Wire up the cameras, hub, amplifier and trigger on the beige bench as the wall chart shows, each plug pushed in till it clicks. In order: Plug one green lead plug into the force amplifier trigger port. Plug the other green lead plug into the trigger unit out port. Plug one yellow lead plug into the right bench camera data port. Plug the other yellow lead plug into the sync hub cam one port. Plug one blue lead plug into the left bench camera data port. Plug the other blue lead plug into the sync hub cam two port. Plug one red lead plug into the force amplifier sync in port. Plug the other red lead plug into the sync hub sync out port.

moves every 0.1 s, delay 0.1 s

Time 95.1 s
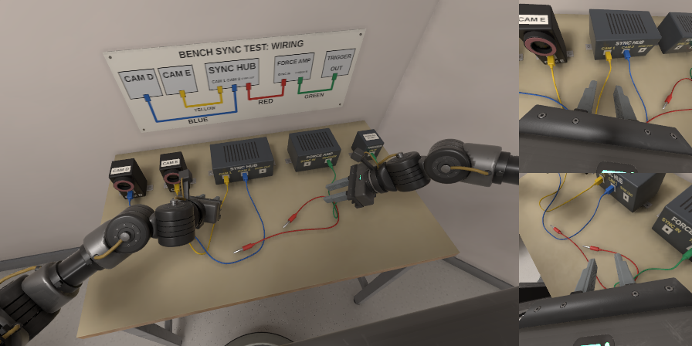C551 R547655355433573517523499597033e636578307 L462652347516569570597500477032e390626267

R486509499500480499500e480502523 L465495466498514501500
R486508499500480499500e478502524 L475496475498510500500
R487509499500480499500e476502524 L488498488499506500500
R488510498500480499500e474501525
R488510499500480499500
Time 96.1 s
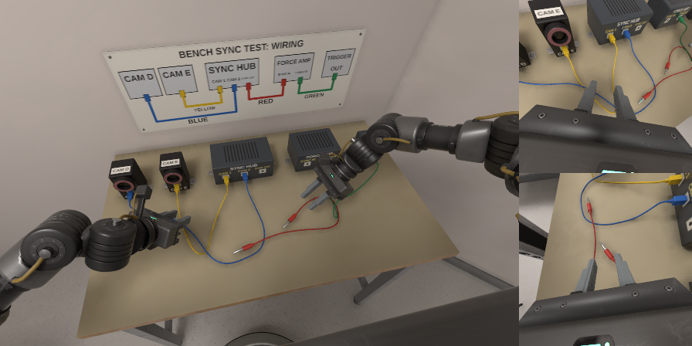C551 R534664353440575471455499589033e608579332 L450650334528571565592500460032e376620259

R488512499499480499500e452494523
R489510500500482499500e454491521
R491508500500484499500e458490516
R495506499500489499500e471493510
R497503500500494499500
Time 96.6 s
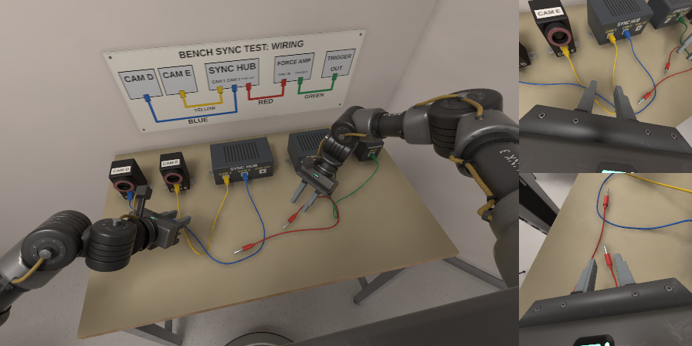C551 R529670353453575453429500570033e587575341 L450650334528571565592500460032e377620259

R500502500
hold
hold
hold
R499508498
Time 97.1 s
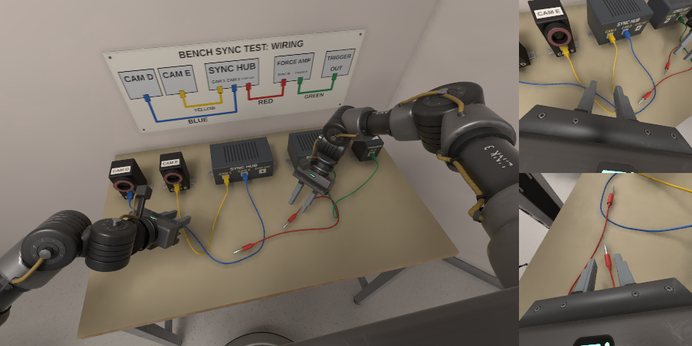C551 R528670353455576452427500568033e585575341 L450650334528571565592500460032e376620259

R498516497500499500500
R498521496
R498520497
R498519497
R498517497
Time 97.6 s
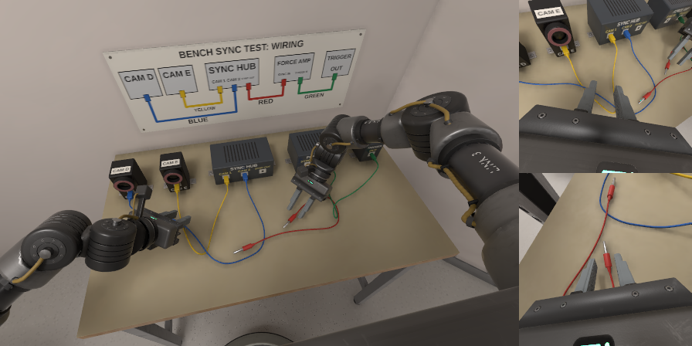C551 R528679351456575451426500568033e581582340 L450650334528571565592500460032e376620259

R499511498501499500500e495504500
R500506499e497500500
R500502500e499499500
hold
hold
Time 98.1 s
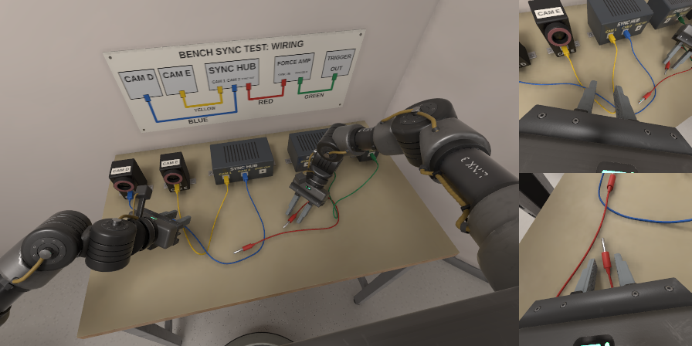C551 R527683351456576452426500567033e579583340 L450650334528571565592500460032e376620259

R500499500500500500467
hold
hold
hold
hold
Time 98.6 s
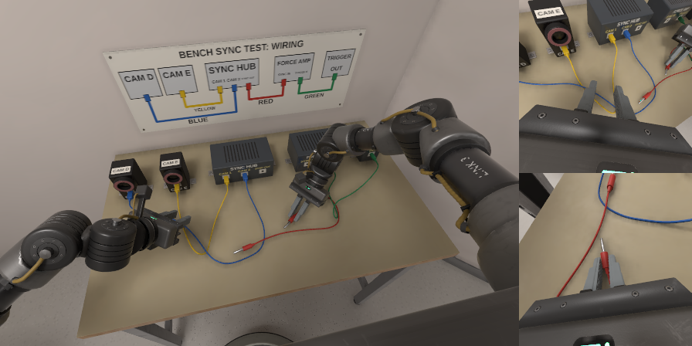C551 R527683351456576452426500567013e579583340 L450650334528571565592500460032e376620259

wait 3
R500483500500501500500
R501468501500503500500
R502466505500510500500
R503477506499516501500
R504488508499519501500
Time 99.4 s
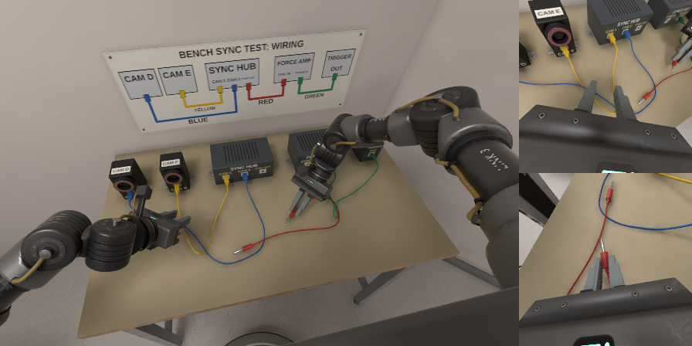C551 R528673352452576456432500574013e591576339 L450650334528571565592500460032e377620259

R504495510500520501500
R504500510500521500500 L500500500
R504500510500521500500
R505500509500520500500
R505500510500520500500
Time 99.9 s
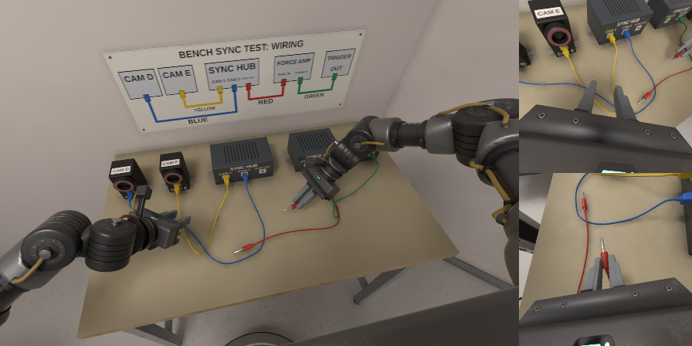C551 R530671357439576475462500593013e606579332 L450650334528571565592500460032e376620259

R505501510500520500500
R506501510500520500500
R506500510501521500500
R506500510501521500500
R506500510500520500500
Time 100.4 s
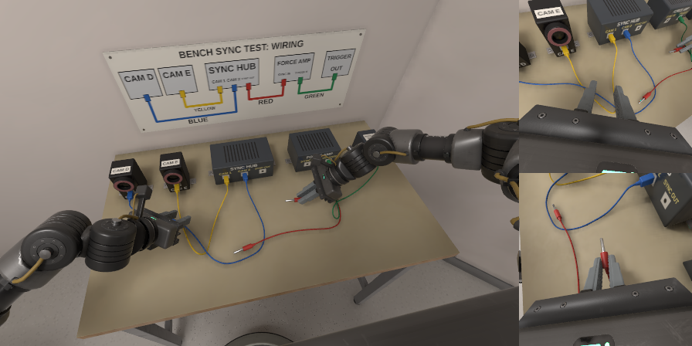C551 R532671362435576498498500600013e616583325 L450650334528571565592500460032e376620259

R506500510500520500500
R507500510500520500500
R506500510501520500500
R507500510501521500500
R507501509500520500500
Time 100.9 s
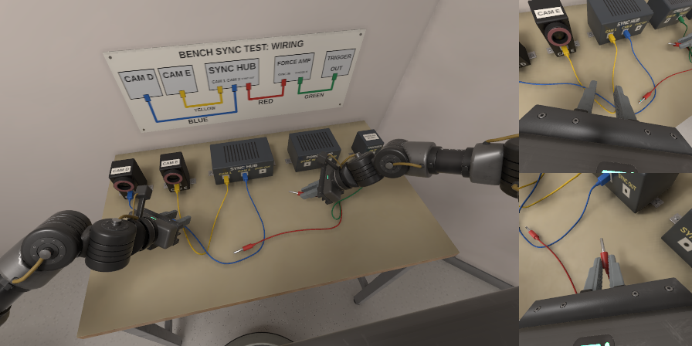C551 R536671367439576521533500595013e622585319 L450650334528571565592500460032e376620259

R508501510500520500500
R508500510500520500500
R508500509500521500500
R508500509500521500500
R508500509501520500500
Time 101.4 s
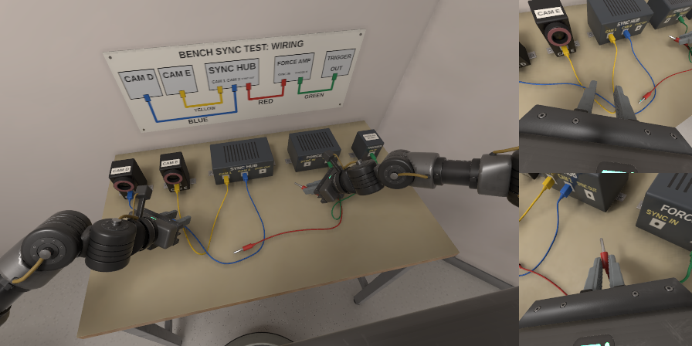C551 R540671372450576542564500577013e623588316 L450650334528571565592500460032e376620259

R508501509501520500500
R508500509500520500500e496504502
R508500508500520500500e495503503
R509500508500520500500
R509501509500520499500
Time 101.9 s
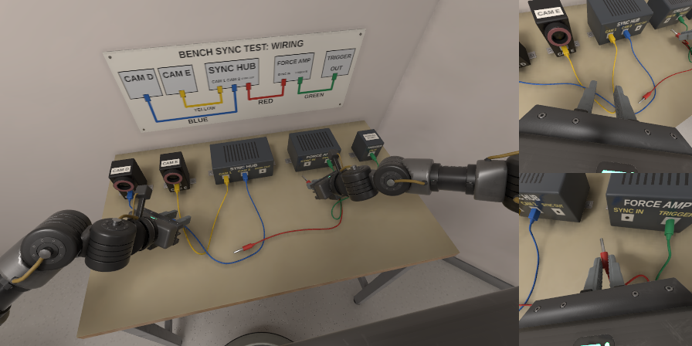C551 R544671376467576557587500550013e622591316 L450650334528571565592500460032e376620259

R509501511500521499500
R507503513500519500500
R503506519500514500500
R499508523500507499500
R498506518
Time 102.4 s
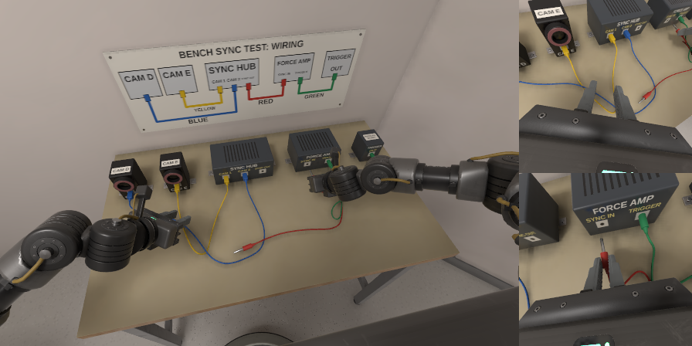C551 R547673384486576564598500521013e614595320 L450650334528571565592500460032e376620259

R499503509500501500500
hold
hold
hold
hold
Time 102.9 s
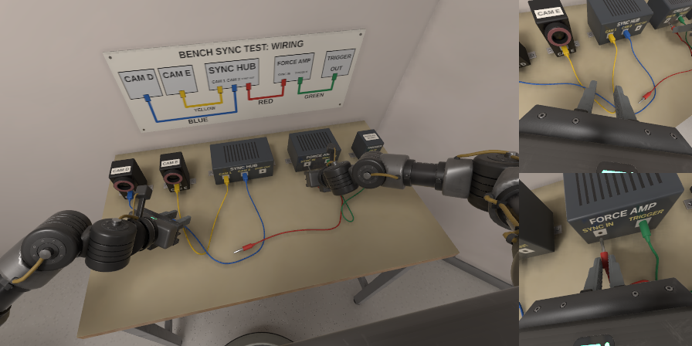C551 R547674388487576564598500520013e613595321 L450650334528571565592500460032e376620259

R500500501
R499500503
R499500505
R499500505
R499500506
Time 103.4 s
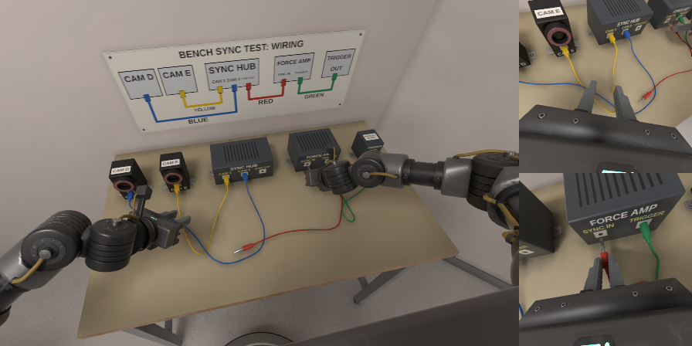C551 R547675389487576564598500520013e612595321 L450650334528571565592500460032e376620259

R498500506
R498499506
R498499505
R499500506
R499500506
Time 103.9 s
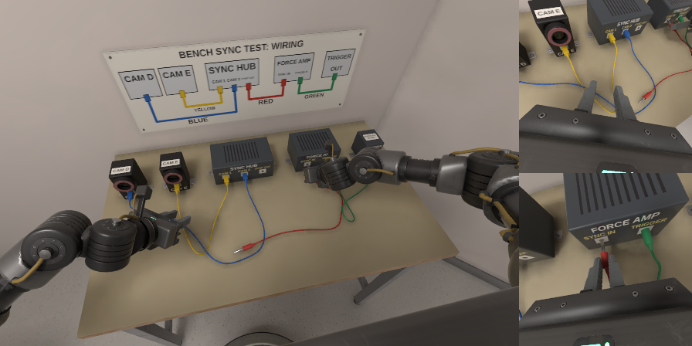C551 R546675392487576564598500520013e610595323 L450650334528571565592500460032e376620259

R499500506
R499500506
R499500507
R498500509
R498500508
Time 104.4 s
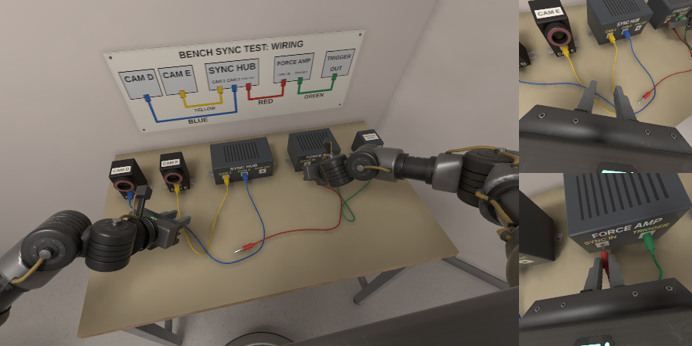C551 R545675394487576563598500520013e609596324 L450650334528571565592500460032e376620259

R498500508
R498500509
R498500511
R498500513
R498499514
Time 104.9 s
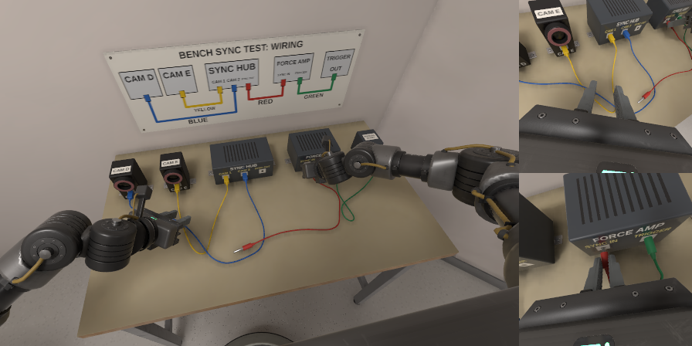C551 R545675397487577563598500520013e607596326 L450650335528571565592500460032e376620260

R498499512
R498499510
hold
hold
hold
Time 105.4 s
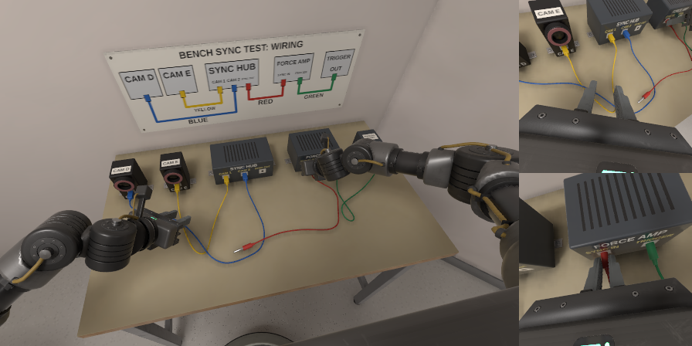C551 R544675399487577562598500520013e606595326 L450650335528571565592500460032e376620260

R499500505
R500500502502501501520
hold
hold
hold
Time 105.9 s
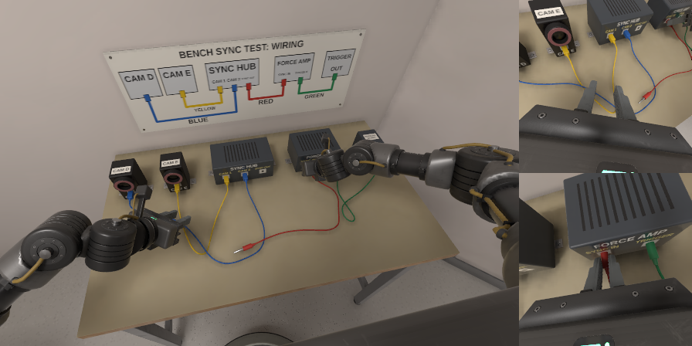C551 R545675398487576563598500520022e606596325 L450650334528571565592500460032e376620259

R501500499
R501499499
hold
hold
hold
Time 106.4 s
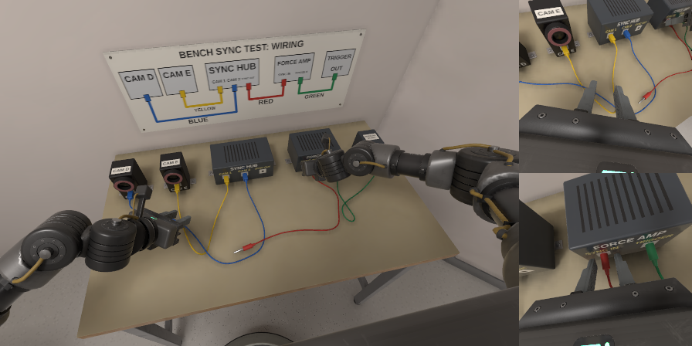C551 R545675398487576564598500519033e607596325 L450650334528571565592500460032e376620259

R501488490
R502476478500498500500
R499469469500494500500
R493473465500489500500
R485483468500484500500
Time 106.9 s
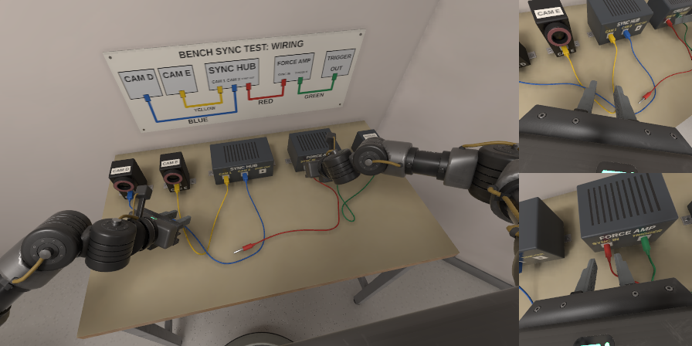C551 R544664387482576563596500527033e615591322 L450650334528571565592500460032e376620259

R480494474500481500500
R477499477500480500500
R478500477500480500500
R478499476500480500500
R478499476499480500500e501495502
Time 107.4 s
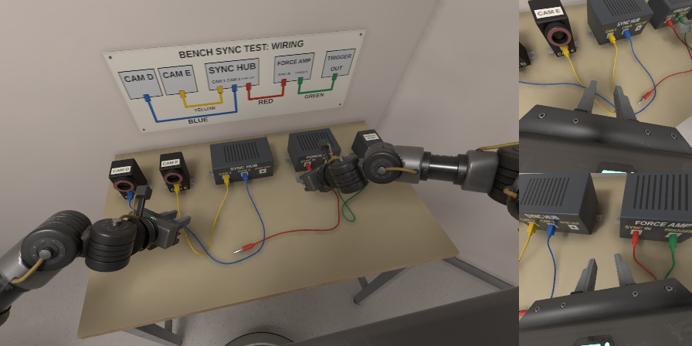C551 R533662375463576554582499558033e619589320 L450650334528571565592500460032e376620259

R478499477499480500500
R478500478500480501500
R478502476500480501500
R479502475500480500500
R479501475500479500500
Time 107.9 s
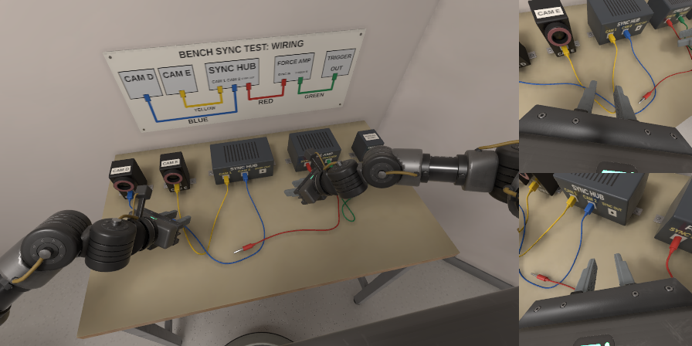C551 R522663363446576537557500582033e617589321 L450650334528571565592500460032e376620259

R479502476500480500500
R480504476499480500500
R479504476499480500500
R480504477500480500500
R480505476500480500500
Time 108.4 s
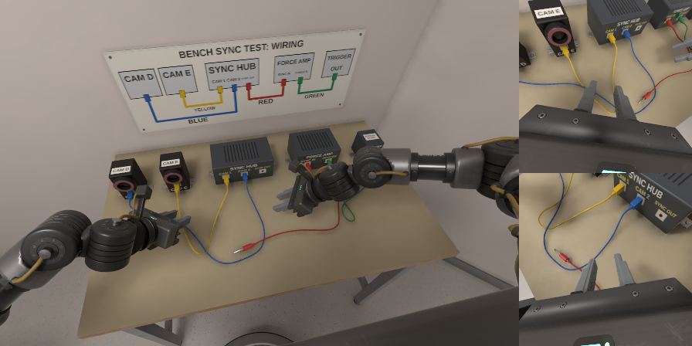C551 R512664351437576516524500597033e613589324 L450650334528571565592500460032e376620259

R481506475500480500500
R481506475500480500500
R481507476500480500500e479500512
R481507475499480500500
R481506475499480500500
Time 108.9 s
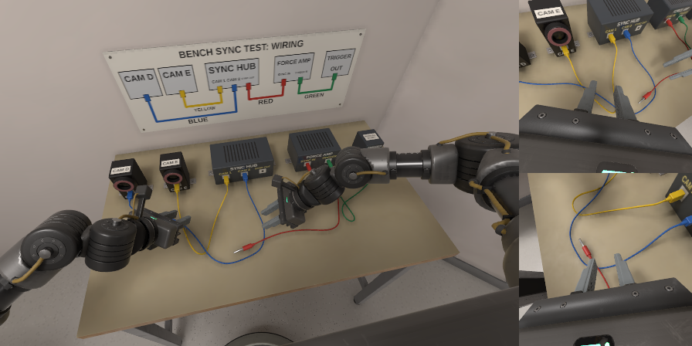C551 R502667338435576493489500599033e603590330 L450650334528571565592500460032e376620259

R482506476500480500500
R484506479500482500500
R488505483500486500500
R492503490500492500500
R497501495500496500500
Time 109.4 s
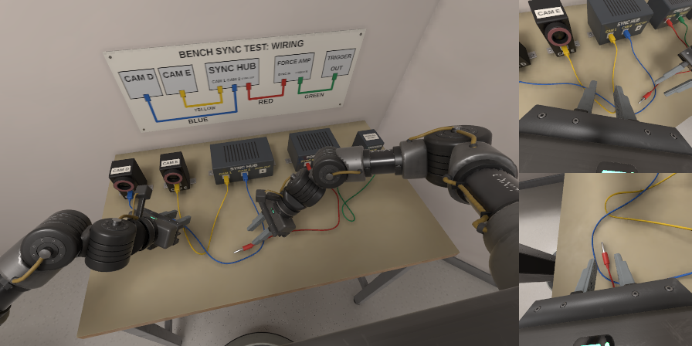C551 R495670328439575476463500593033e592591334 L450650334528571565592500460032e377620259

hold
R500500499
hold
hold
hold
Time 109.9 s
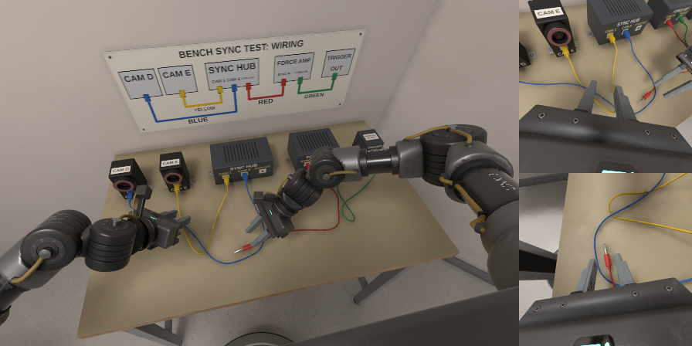C551 R494670328439576475462500592033e592591334 L450650334528571565592500460032e376620259

R496512498500499500493
R492524496500498500492
R493530496500498500500
R496526499
R499518499500499500500
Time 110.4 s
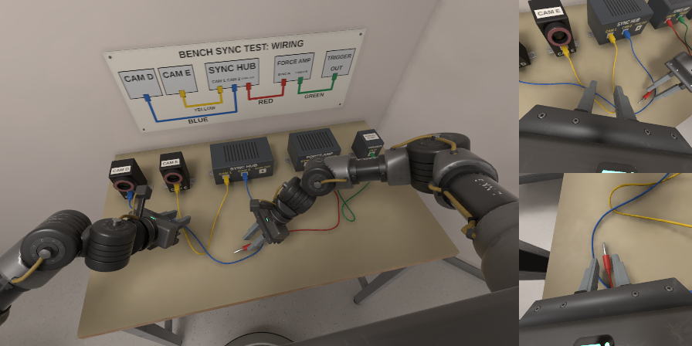C551 R492679327440575473459500591025e588595333 L450650334528571565592500460032e377620259

R500509499
R500502500
hold
R500499500500500500476
R500500500
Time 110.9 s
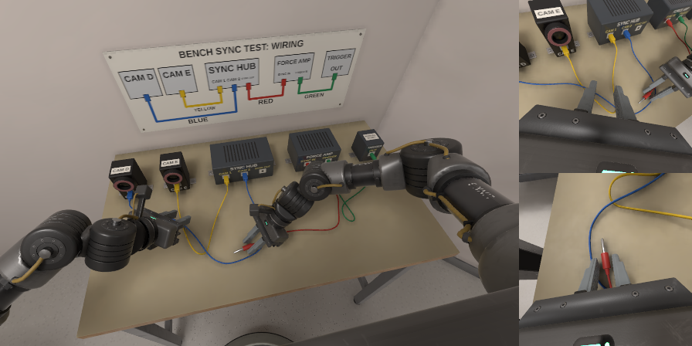C551 R492683327440575473459500591025e586598332 L450650334528571565592500460032e376620259

hold
hold
hold
hold
R500483501500501500500
R500468503500504500500
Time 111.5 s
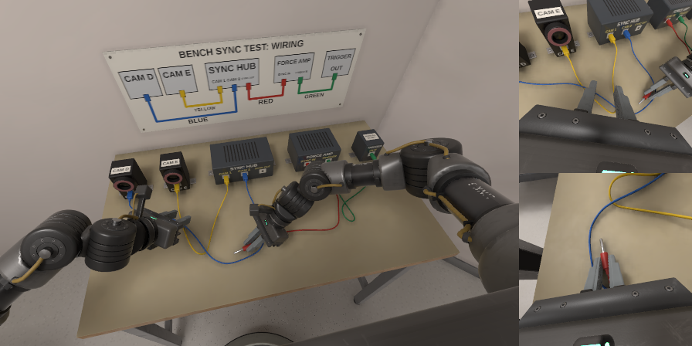C551 R492681327440575473459500591012e586597333 L450650334528571565592500460032e376620259

R502465509500510500500
R504475514500516500500
R504486517500519500500
R504494518500520500500
R504498519500521500500
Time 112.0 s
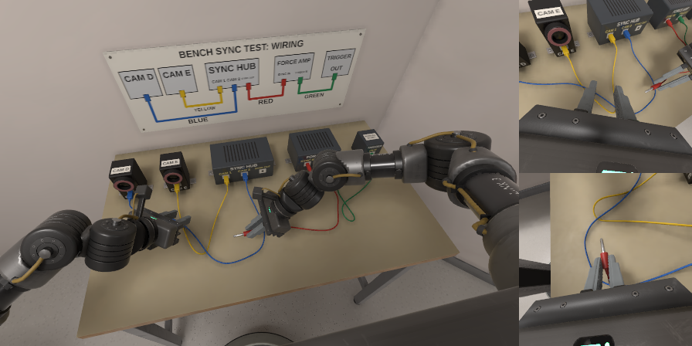C551 R493670334436576490485500599012e595594331 L450650334528571565592500460032e376620259

R505498519500521501500
R505498519501521501500
R506499518501520500500
R506499519500521500500e505503496
R506499519500521500500
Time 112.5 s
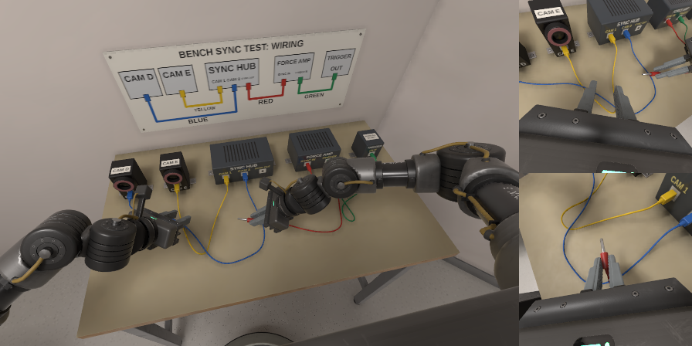C551 R496669343436575514521500598012e600596328 L450650334528571565592500460032e376620259

R505499519500521500500
R506500518500520500500
R507501518500520500500
R507501518501521500500
R506500519501521500500
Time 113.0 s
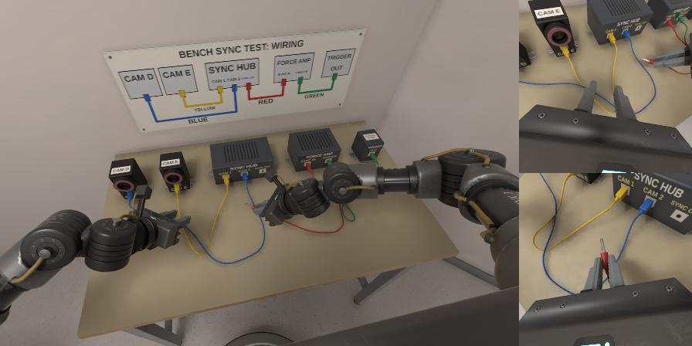C551 R499669353445575536555500584012e600600326 L450650334528571565592500460032e376620259

R507501517500520500500
R508502518500520500500
R508502518500521500500
R508503517500521499500
R508503517501521499500
